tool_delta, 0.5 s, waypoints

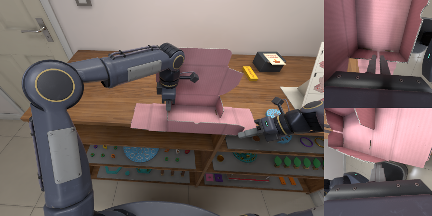R 305 514 326, -63 75 19, 78 60 18, 0. L 26 475 441, 1 100 1, -6 1 -100, 10. Base. Camera 547, 0 74 67, 100 0 0

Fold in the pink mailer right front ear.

R568467540484484504501 L499501511499500500503 B500500500
